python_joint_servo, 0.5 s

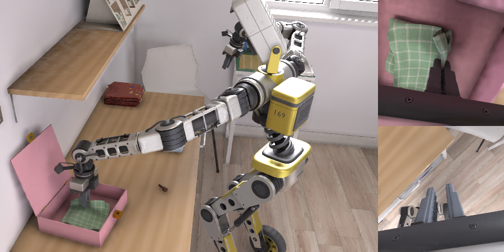R joints 124 66 -108 126 -85 83 -124, 394 -248 251, 30 2 -95, 6 -100 0, 18. L joints 64 84 -84 52 98 -71 -10, 313 701 44, 0 6 -100, 40 -91 -6, 3. Torso joints 340. Base. Camera -556 1301 1002, 51 -68 -53, -78 -63 6
right.servo_j([2.173, 1.158, -1.882, 2.207, -1.484, 1.454, -2.170])
right.gripper.move(0.018)
left.servo_j([1.120, 1.470, -1.470, 0.900, 1.706, -1.234, -0.171])
left.gripper.move(0.003)
torso.move(0.340)
base.move(0.000, 0.000, 0.000)

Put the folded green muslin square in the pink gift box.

right.servo_j([2.172, 1.154, -1.881, 2.205, -1.484, 1.454, -2.168])
left.servo_j([1.072, 1.444, -1.485, 0.898, 1.744, -1.180, -0.158])
